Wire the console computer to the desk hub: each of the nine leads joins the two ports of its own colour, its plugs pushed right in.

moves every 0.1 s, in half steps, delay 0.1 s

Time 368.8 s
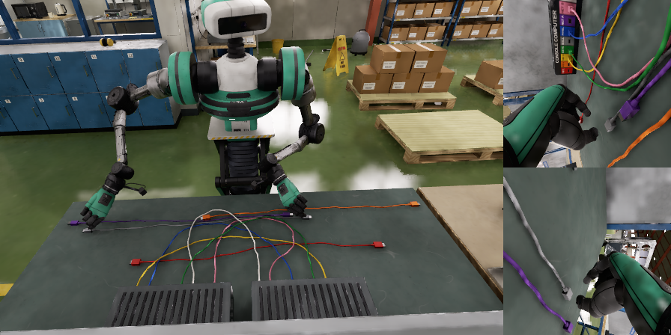C536 R345686426429571495507500400012t515528624i515566625m507544574r490540566l479539560e363609525 L542685433570571500499501600011t515472624i515434625m507457574r490460566l478461559e564653522

L500502503
L500500500
R502498499
hold
Rt500498500i500501500 Lt500501500i500499500
R496510495t500496500i500504500 L503512500503504500500t500504500i500496500
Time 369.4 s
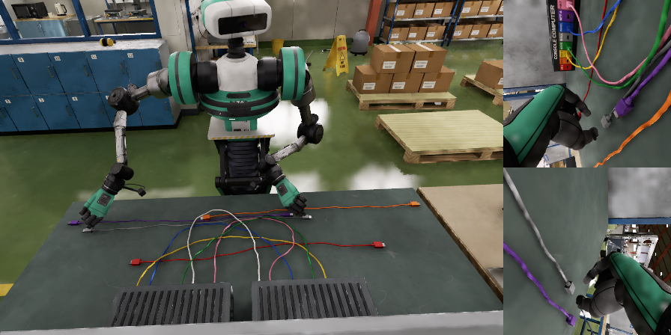C536 R344687427429570497504500400012t515528624i515566625m507544574r490540566l479539560e363609526 L542686435571571502497501600011t515472624i515434625m507457574r490460566l478461559e563653523

R489526491499502498500 L506528500503508500500
R487532490 L503534500500508500500t500503500
R491532492 L503532500500506500500
R495528497 L501528502
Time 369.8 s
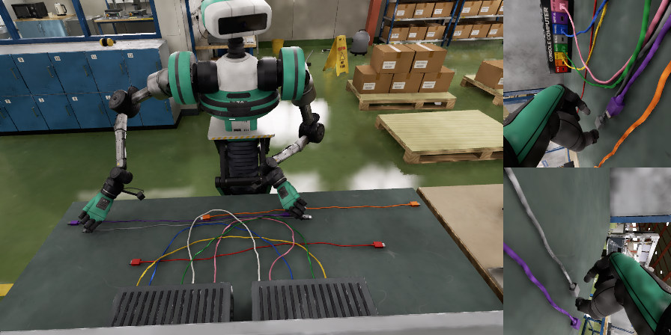C536 R342691426429571498503500400018t515524624i515570625m507544574r490540566l479539560e364613524 L542691434571571499501500600017t515475624i515430625m507457574r490460566l478461559e564652524

R497522500 L501522502
R500512500 L500512500
L500506500
hold
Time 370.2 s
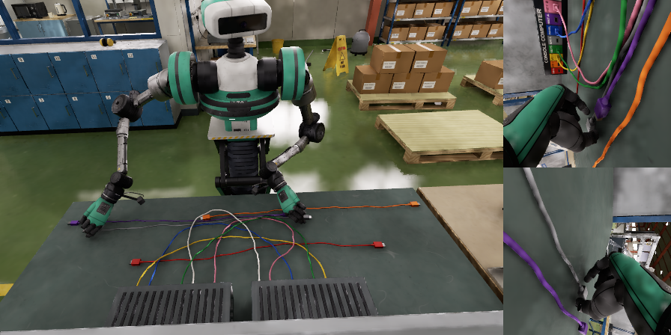C536 R342695425429571497503500400018t514524624i515570625m507544574r490540566l479539560e366616523 L543695434571570498502500600017t514476624i515430625m507457574r490460566l478461559e564652524

hold
Rt501505500i500497500 L502502499t501495500i500504500
R498500501500498500500t501506500i500496500 L503500497501498502500t501494500i500505500
Rt501506500 L505500496t501494500
R498500501502498499500t501505500i500495500 Lt501495500i501506500
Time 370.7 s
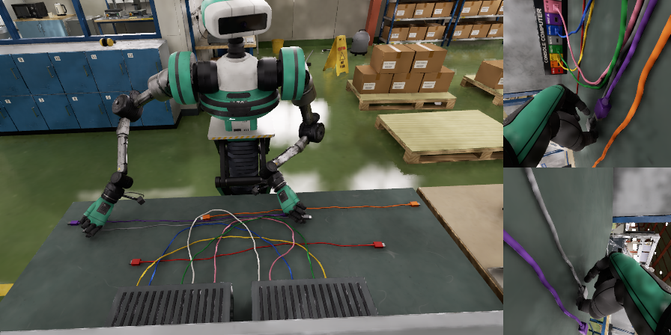C536 R342695425429571497504499400014t514527624i515569625m507544574r490540566l479539560e365616523 L543695434571571499502500600013t514473624i515432625m507457574r490460566l478461559e564652524

Rt501505500i500495500 L503502500t501495500i501505500
Ri501495500 Lt501495500i501506500
Rt501505500i501494500 Lt501495500i501507500
Rt501505500i501494500 Lt500495500i501507500
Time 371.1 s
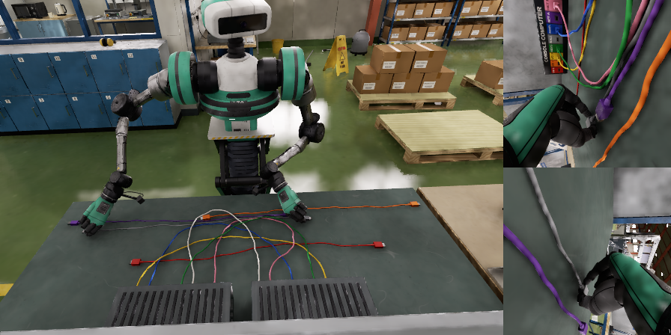C536 R341695425430571496505500400007t514532625i515564626m507544574r490540566l479539560e365615523 L543695434571571499501500600006t515468625i515436626m507457574r490460566l478461559e564652524

Rt500501499i500497499 Lt501494498i501507498r500500499
R500502500500500500500t501507497i501492497m500500499r500500499l500501499 Lt501488496i502513495m500500497r500500497l501499498
Rt501513495i502486495m500500497r500500497l501500497 Lt502483493i503518492
Rt502517494i503483494l501500497 L501502502t502484494i503518493m500500497r500500497l501499497
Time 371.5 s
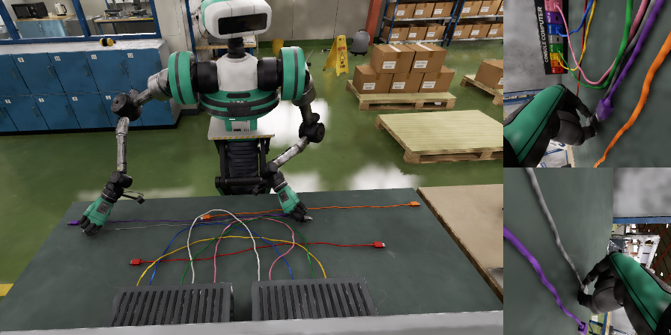C536 R341695425430571496505500400004t515533624i515562626m507544574r490540566l478539560e365615523 L543695434571571499501500600003t515466625i515438626m507457574r490460565l479461559e565652524

Rm500500497r500500497l501501497 Lt501483494i503519493m500500497r500500497
Rt502515495m500500497r500500497l501501497 Lm500500497r500500497l500500498
R501496502t502518494i503480493m500500497r500500497 L500498500t502480493i504522492m500500497r500500497l500500498
R504476502t503527488i505472487m500500497r500500497l500500498 L498478501t504471487i506530486m500500497r500500497l500500498
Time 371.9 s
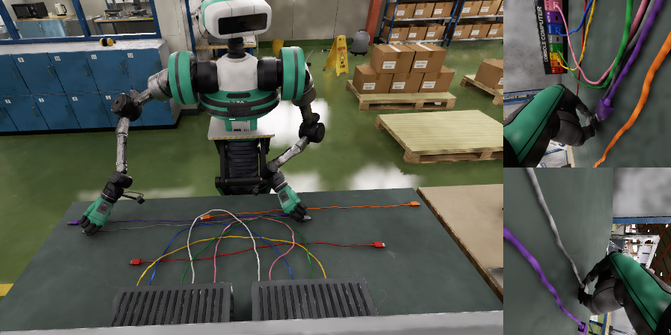C536 R341695425429571496505500400003t515535624i515562625m507544570r490540562l479540556e365616524 L543695434571571499501500600003t515465624i515439626m507456569r490460561l479460556e565652524

R514452501500496500500t503525490i505475489m500500497r500500497l500500498 L500456500500502500500t503473489i505528488m500500497l500499498e512496495
R544446505500486500500t502517494i503483494m500500497l500500498 L520446496500512500500t502481494i503520493m500500497r500499497l500499498
R570452509500476500500t502514495i502486495m500500497r500501497l500501498e490460522 L543450492502524499500t502486496i502515495m500500497l500499498
R587460510500468500500t502518494i503483494m500500497 L559462490502532499500l500499498
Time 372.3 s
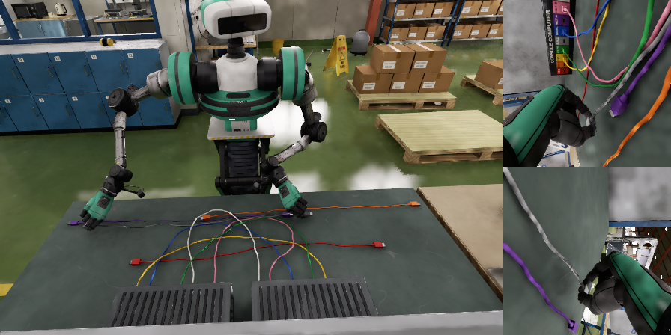C536 R346688426430571493510500400003t515535624i515561625m507544567r490540559l479540553e363609526 L544687433570571497505500600002t515465624i516439626m507456566r490459558l479459553e568651524

R596466511500464500500t503521492i504479492l500501499e510498544 L565470487500534500500t502484494i503517494m500499498r499499499
R595472507500464500500t503524491i504477490m500501498r500501499l500501499e520518546 L564474486500536500500t503480492i504520492
R592476501500464500500t504526489i505474488e518520534 L561476483500536500500t503477491i504523490r499498499
R592480491500462500500t504529487i505471486r499502499e509512511 L556480477500534500500t502481493i503520492
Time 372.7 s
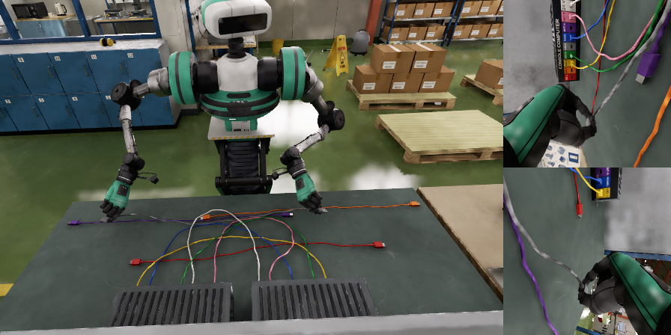C536 R366680427434571476534500406003t515535624i516561625m507544563r490541557l478541551e364607534 L558680430568570480529499596003t515465624i516439626m507455563r490458556l478458551e588638527

R593486480500462500500t504526489i505474489e493498482 L551486470501534502500t503478492i504523491
R591490463500464500500t504528488i505473487 L547488463501536502500t502485496i503516495
R591498453502464499500t504525490i505476489 L543492458500536500500t502484495i501517494
R588500447500464497500t504527488i505473487 L540496454498534501500t502486495i500516494
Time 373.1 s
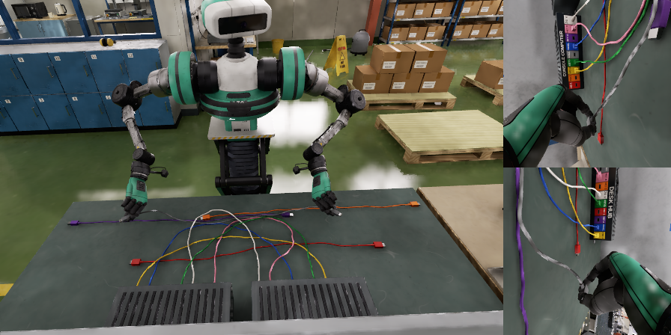C536 R388677421444570457561500421003t515535624i516561625m507545563r490543556l478542551e362607526 L570677422559571461556499583003t515465624i518439626m507455563r490457556l478458551e607613523

R586500444499464498500t505529487i506472487 L535500452500534500500t503484494i502518493
R583500443500466500500 L529500450500536500500i503517494
R582500445502466499500 L524500448501534502500t502482494i503518494
R581502448500468497500t504529487 L514502449501532502500t502479492i504521492
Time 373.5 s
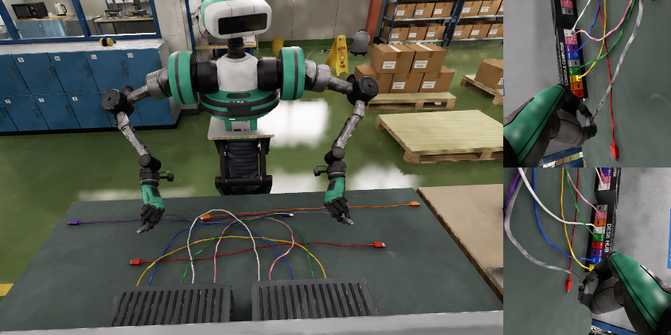C536 R407677408456570444579501439003t515535624i515560625m507545563r490543556l478542551e362611511 L576677411547571447576499566003t516466624i516439626m507455563r490457556l478458551e612602515

R581504450500470497500 L503502448500532500500t502475490i504525489
R581504453500474497500 L489502449498530501500t503472488i504528487
R576504457500476497500 L472502451498528501500t504470487i503531485e492514457
R576506460500478500500 L458504449498526501500t505470486e489522452
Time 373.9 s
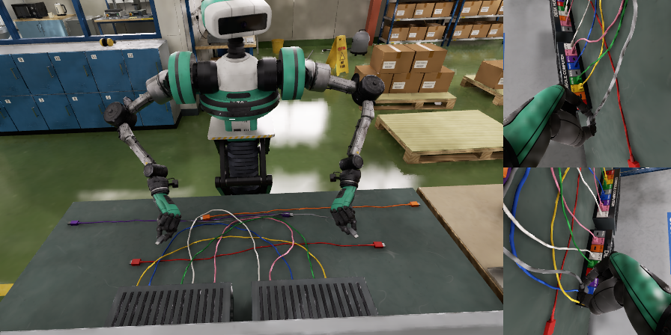C536 R423677399468571437589500455003t515535624i515560625m507545563r490543556l478542551e366618502 L576677401535571439587499549003t514465624i517440626m507455563r490457556l478458551e612601508

R582508457500478500500 L436504449500524500500t505473489i505527488e482530444
R589510457500478497500 L419506450500524500500t505471487i505529486e477534441
R593508456500480497500 L409508454500522500500t506469486i506531485
R595510454500480500500 L409508456500520500500t505469486
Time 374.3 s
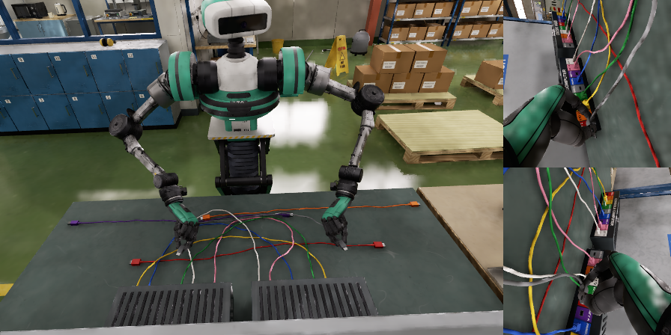C536 R441679389478571433595500470003t515535624i515560625m507545563r490543556l478542551e374625490 L563678390523571433595500532003t515465624i515440626m507455563r490457556l478458551e608608497

R596510456500480500500 L409508456500520500500
R593510456500478497500 L410508455500520500500
R592512454500478497500 L415512454500522500500
R582516452500478500500 L428516451500522500500
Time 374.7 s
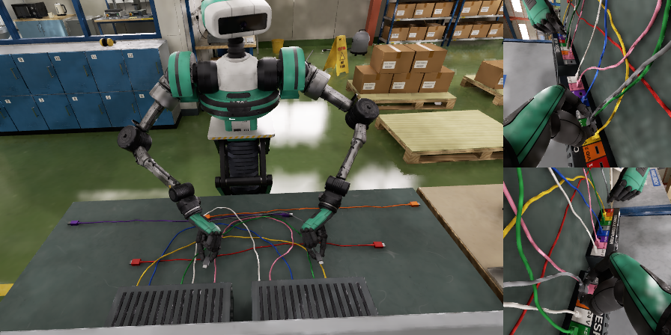C536 R462681379489571430599500484003t515535624i516560625m507545563r490543556l478542551e387629475 L543681380513571431598499517003t515465624i515440626m507455563r490457556l478458551e600616484

R554522455500478500500 L457520452500520500500
R522522458500482497500 L483522462500516500500
R502512475499490498500 L495512478
Rt504525489i505476489 Lt503477491i504523490
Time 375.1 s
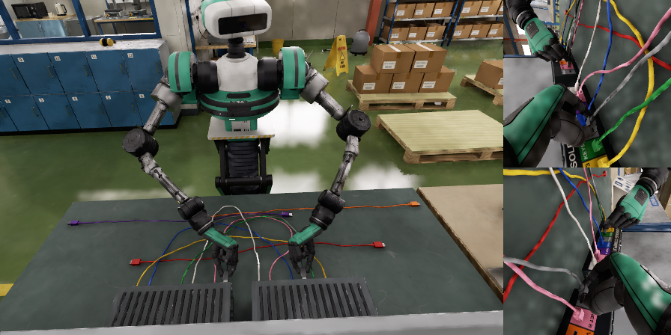C536 R474686369500571430600500499003t515535624i515560625m507545563r490543556l478542551e397625461 L532685370502571430600499503003t515465624i515440626m507455563r490457556l478458551e589621474

Rt504522491i504478491 Lt502485495i502515495m500499499
Rt503514495i503486495m500500499r500501499
Rt502513496i502487496 L501500502500502500500i498516494
Lt503485495i502516494
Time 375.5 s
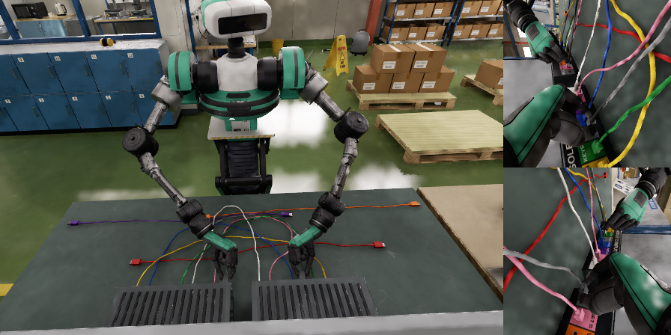C536 R474686368501570429600500501003t515535624i516561625m507545563r490543556l478542551e398624460 L531685370502571429600499502004t515465624i516439626m507454562r490457556l478458551e588622474

hold
hold
R502500499 L502500499
R500502487502498499500 L501502489500502497500
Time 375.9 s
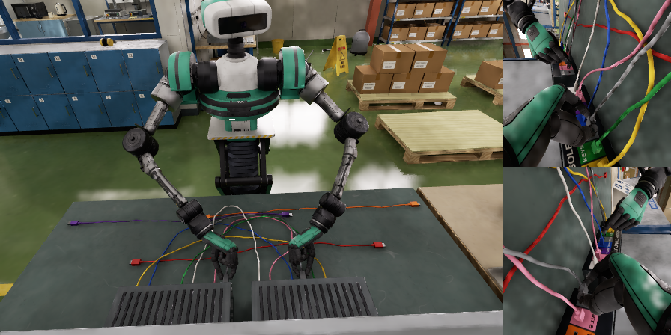C536 R474686368501571429600500501004t515534624i515561625m507545562r490543555l478542551e398624460 L531685369501571429600499501004t516466624i515439626m507454562r490457556l478458551e588622474

R499504474502496499500 L503506479500506497500
R498502476 L503504479
R498502486500498500500 L501502486
R501500492 L499498490
